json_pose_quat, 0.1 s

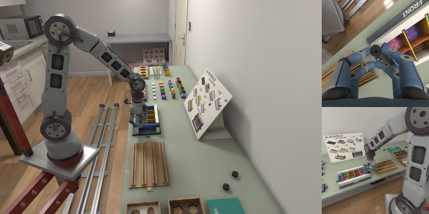R 565 -298 75, 0 1 -100, 99 -15 0, 20, tips 18 -17 146, 18 20 147, -18 6 142, -18 -6 142. Base. Camera -228 -739 708, 80 32 -50, 36 -93 -1
{"arm": {"position": [0.565, -0.298, 0.075], "rotation": [0.004, -0.759, -0.651, -0.005], "gripper": 0.020, "thumb": [0.018, -0.017, 0.146], "index": [0.018, 0.020, 0.147], "middle": [-0.018, 0.006, 0.142], "ring": [-0.018, -0.006, 0.142]}, "base": [0.000, 0.000, 0.000]}

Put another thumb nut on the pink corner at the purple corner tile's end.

{"arm": {"position": [0.565, -0.297, 0.069], "gripper": 0.006, "thumb": [0.018, -0.002, 0.140], "index": [0.018, -0.003, 0.138], "middle": [-0.018, -0.001, 0.139], "ring": [-0.018, 0.001, 0.139]}}
